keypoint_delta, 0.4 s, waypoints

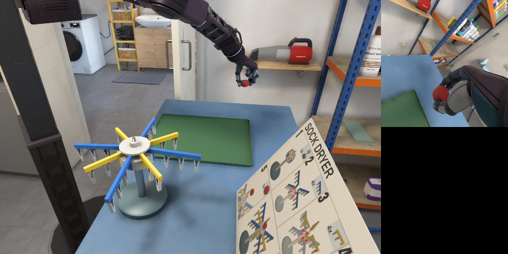R 201 354 905, 1 100 -1, 95 -1 30, 27, tips 13 18 105, 20 59 106, 5 58 105, -8 36 47, -18 35 43. Base. Camera 556, -1 52 86, 100 1 0

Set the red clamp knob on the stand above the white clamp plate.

R479506348530500497505496476t501512498i500494498m501494498r500500500l501499501 B500500500
